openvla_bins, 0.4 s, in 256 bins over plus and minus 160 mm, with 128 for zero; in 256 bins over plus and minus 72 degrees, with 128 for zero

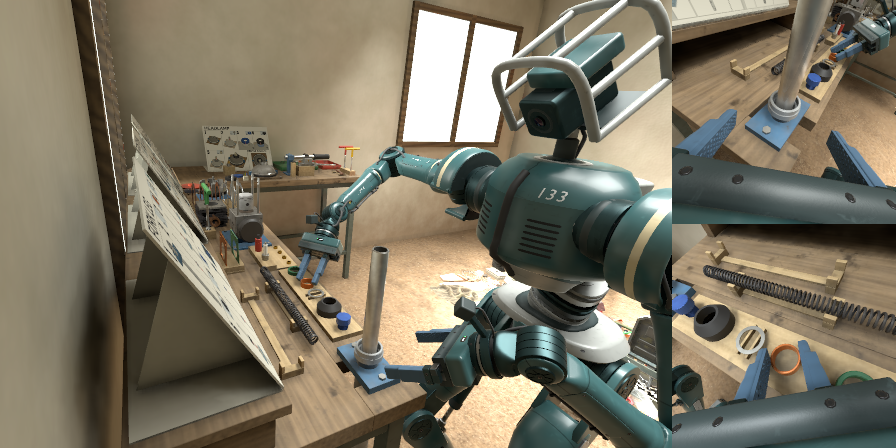R -75 143 943, -34 83 -45, -91 -18 36, 35. L 128 226 625, -74 22 63, 59 -23 77, 110. Base. Camera 488, 7 -94 -33

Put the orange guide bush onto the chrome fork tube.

131 104 116 128 128 128 61 128 128 128 128 128 128 255 128 128 128
